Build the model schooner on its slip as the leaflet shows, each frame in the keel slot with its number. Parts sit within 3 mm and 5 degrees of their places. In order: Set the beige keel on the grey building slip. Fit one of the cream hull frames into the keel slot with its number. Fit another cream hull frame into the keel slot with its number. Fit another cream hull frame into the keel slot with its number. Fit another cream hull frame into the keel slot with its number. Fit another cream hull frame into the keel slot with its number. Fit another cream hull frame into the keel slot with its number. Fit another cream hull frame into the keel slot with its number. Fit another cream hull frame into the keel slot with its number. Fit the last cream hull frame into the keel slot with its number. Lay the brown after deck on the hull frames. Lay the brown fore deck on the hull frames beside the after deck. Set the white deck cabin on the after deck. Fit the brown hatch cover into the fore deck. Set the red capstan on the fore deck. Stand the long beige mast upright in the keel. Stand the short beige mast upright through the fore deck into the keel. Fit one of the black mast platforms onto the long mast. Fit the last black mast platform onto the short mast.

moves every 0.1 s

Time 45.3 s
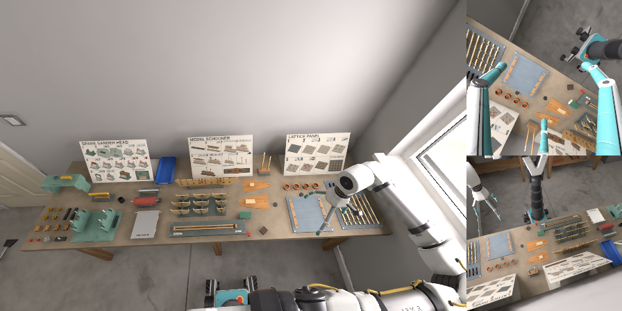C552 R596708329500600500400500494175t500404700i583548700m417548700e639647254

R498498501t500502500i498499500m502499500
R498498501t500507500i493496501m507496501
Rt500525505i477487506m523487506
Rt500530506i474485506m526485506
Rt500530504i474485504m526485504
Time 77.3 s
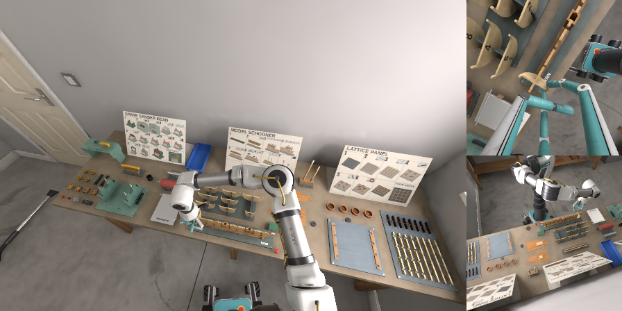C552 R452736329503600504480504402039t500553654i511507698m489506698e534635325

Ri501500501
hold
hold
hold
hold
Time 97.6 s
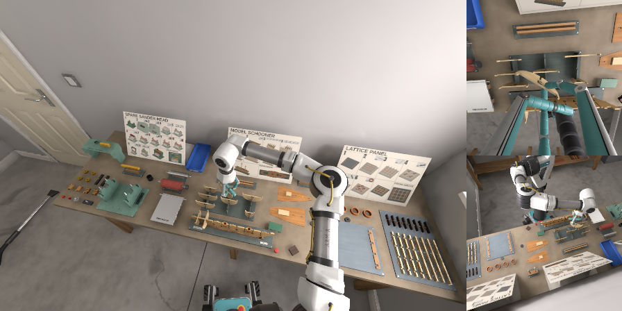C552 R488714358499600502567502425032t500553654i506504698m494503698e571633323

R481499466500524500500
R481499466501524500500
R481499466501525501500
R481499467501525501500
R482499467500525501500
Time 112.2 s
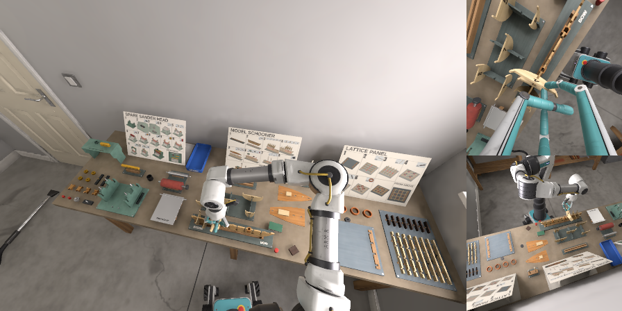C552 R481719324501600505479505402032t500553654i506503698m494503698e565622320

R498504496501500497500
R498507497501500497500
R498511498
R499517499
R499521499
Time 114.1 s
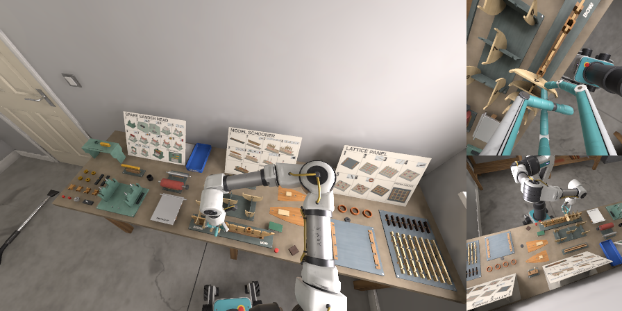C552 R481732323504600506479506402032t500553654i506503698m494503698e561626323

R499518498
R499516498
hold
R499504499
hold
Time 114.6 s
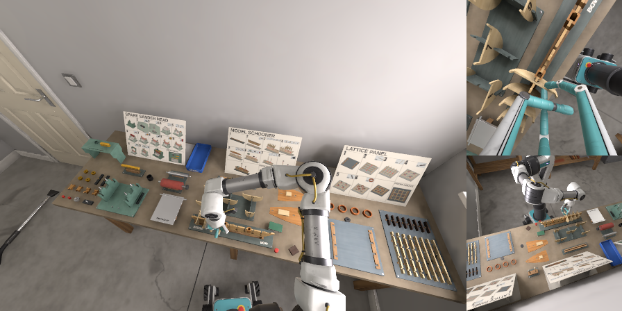C552 R481737323504600506479507402032t500553654i506503698m494503698e559629324

hold
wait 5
Ri504502499m497502499
Ri503502499
Ri503502499m497502499
Ri503502501m495503501
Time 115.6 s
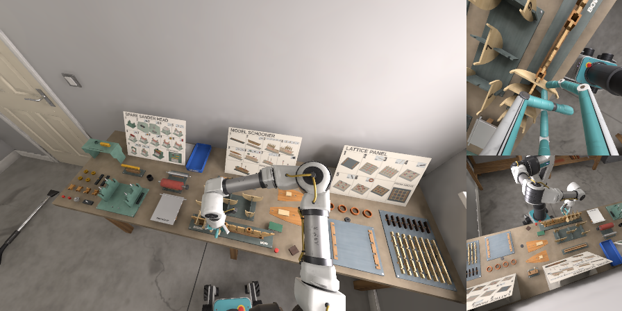C552 R481737323504600506479507402036t500553654i509505697m491505697e559629324

Ri502501502m497502502
Ri500500502m499501502
Ri500500501
hold
hold
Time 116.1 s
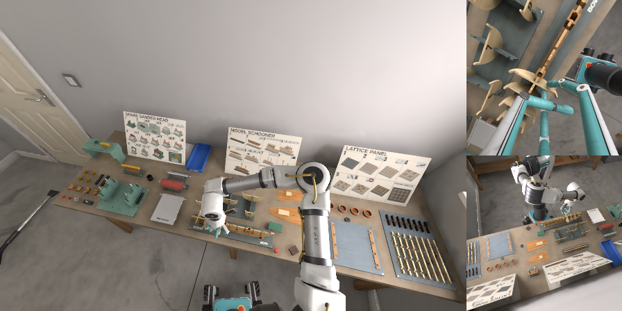C552 R481737323504600506479507402040t500553654i511506699m489507699e559629324

hold
R500476500m500500501e505486494
R502456502500498500500
R510452508500492500500
R519465515499484499500
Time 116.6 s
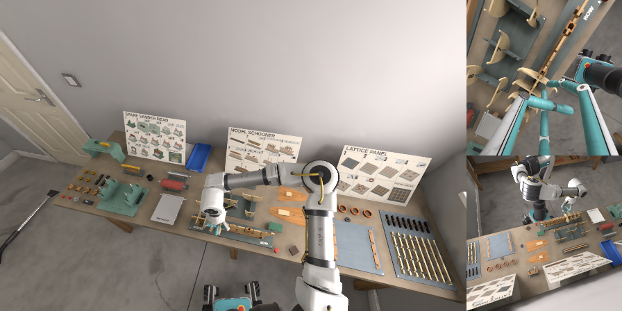C552 R482726324503600507482507402040t500553654i511506699m489507700e563624322

R526482522499479499500
R528492525499476499500
R529498525499476499500
R529501525499476499500
R529502525499476499500
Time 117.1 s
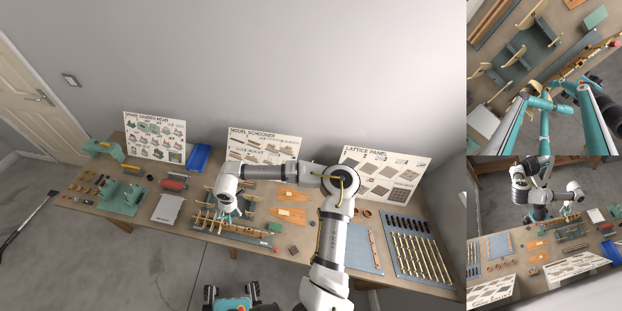C552 R493722334502600506515505401040t500553654i511506699m489507700e577627319

R529502525499476499500
R529501525499476499500
R528501525499476499500
R528501525499476500500e523510492
R529500525499476500500
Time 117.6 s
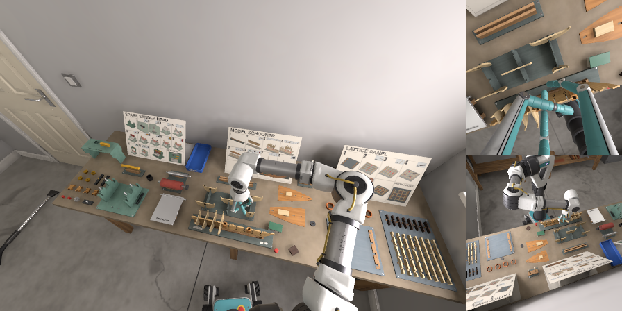C552 R505723345501600504548503412040t500553654i511506699m489507700e587632316

R529500525499475500500
R529501525499475499500
R529501526500476499500
R528501525500476499500
R528501525500476499500
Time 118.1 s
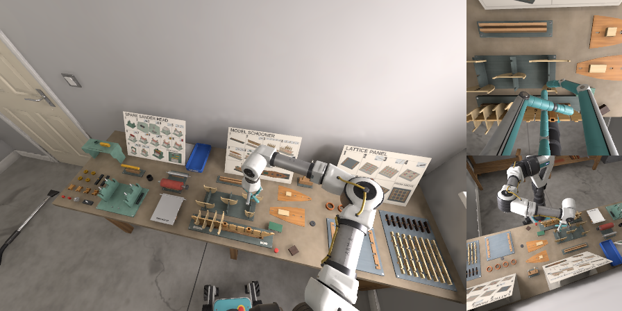C552 R518724356500600503576502435040t500553654i511506699m489507700e595636313

R527502524499476499500
R524507521499476500500
R520512518499475500500
R514520512499475500500
R509524508500477499500
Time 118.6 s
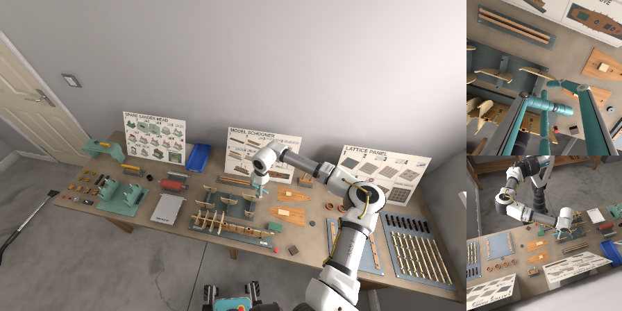C552 R527728365499600501594501465040t500553654i511506699m489507700e598641312

R504519504500484499500e500510502
Re499502501
R499502499
hold
hold
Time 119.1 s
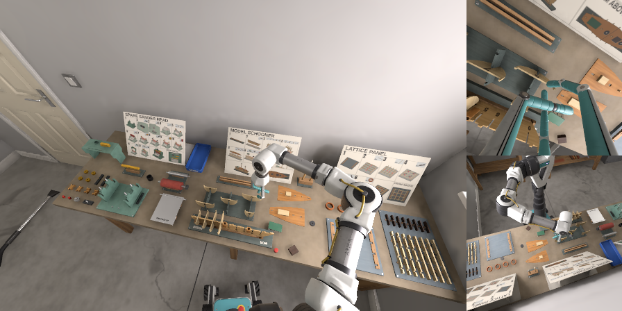C552 R529734367500600500598500479040t500553654i511506699m489507700e598643313

hold
hold
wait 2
R499509499
R499518499
R499526499
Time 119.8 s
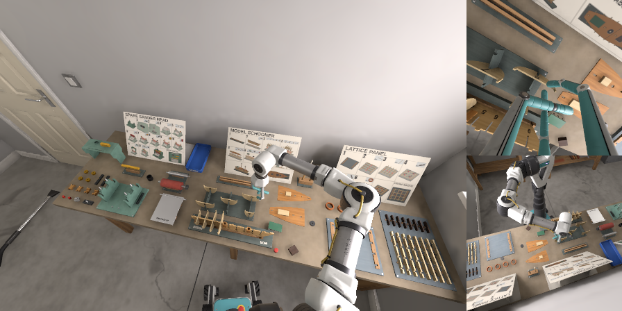C552 R528737367500600500598500479040t500553654i511506699m489507700e597644314

R500525499
R499517499
hold
hold
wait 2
Ri493496498m508495497
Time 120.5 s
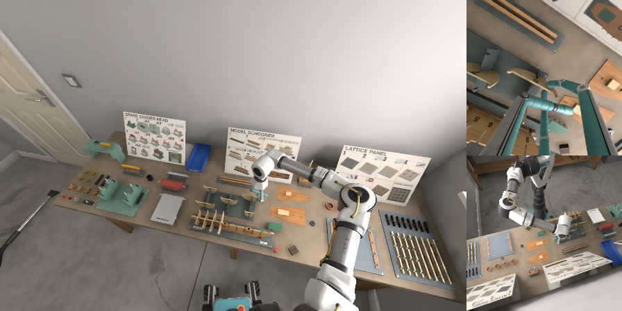C552 R528743367500600500598500479040t500553654i511506699m489507700e597648314

hold
Ri493497498m507496497
Ri493497498m508496497
R499499499i492497497
Ri491498497m509498497
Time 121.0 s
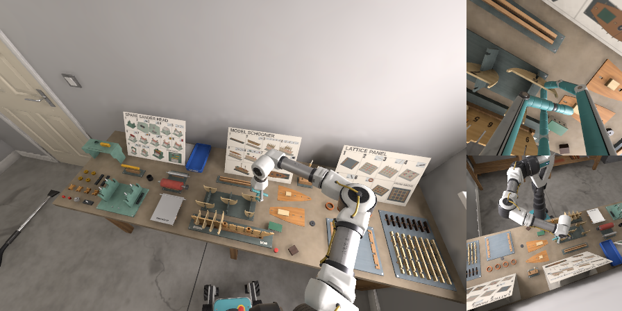C552 R528743367500600500598500479032t500553654i507502698m494502698e597648314

Ri490499497m510499497
R499499499i490500497m510500497
Ri489501497m511501497
hold
hold
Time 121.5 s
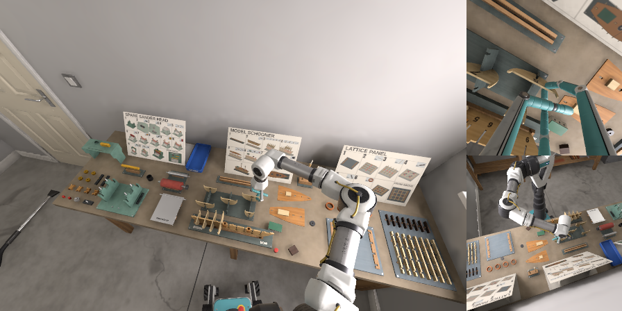C552 R528743367500600501598500479032t500553654i506504698m494504698e597648314

R499486499
R499473499
R499458499
R499450498500501500500
R499447498500507500500
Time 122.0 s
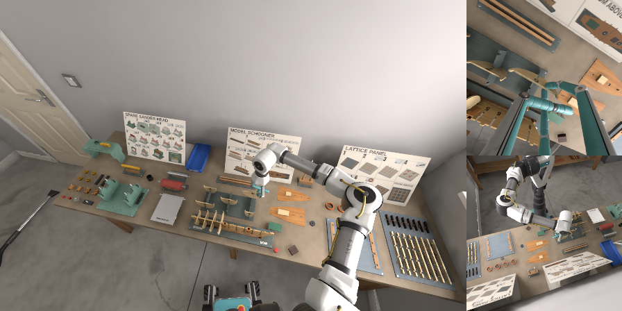C552 R528730367500600501598500478032t500553654i506504698m494504698e598643313

R498449496500513500500
R494458492500519500500
R490467488501522500500
R484479481500524500500
R479487476500525501500
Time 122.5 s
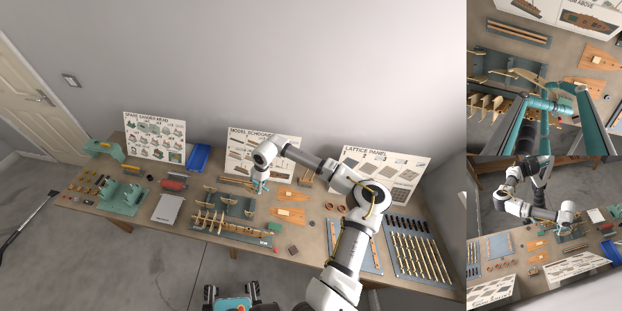C552 R525715362500600501587501451032t500553654i506504698m494504698e598636311

R476494472500525501500
R474497470501525501500
R473498468501524500500e493491501
R472499467500524500500e490489502
R473499467500525500500
